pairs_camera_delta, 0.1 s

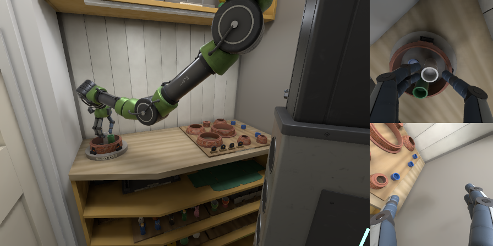R 503 -88 859, -3 3 100, 27 -96 4, 126, tips 0 -75 146, 12 74 147, -12 74 147. L -409 51 891, -2 96 30, 32 -27 91, 42, tips 0 30 145, 12 -29 147, -12 -29 147. Base. Camera 1239, 0 -95 -32

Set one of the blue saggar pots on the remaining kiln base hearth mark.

R: position x=+0 y=+0 z=+0 index index_x=+0 index_y=+0 index_z=+0 middle middle_x=+0 middle_y=+0 middle_z=+0 | L: position x=+2 y=-21 z=-5 rotation rx=+0.1 ry=+0.0 rz=+0.0 grip=-1 thumb thumb_x=+0 thumb_y=+0 thumb_z=+0 index index_x=+0 index_y=+0 index_z=+0 middle middle_x=+0 middle_y=+0 middle_z=+0 | base forward=+0 left=+0 turn_left=+0.0
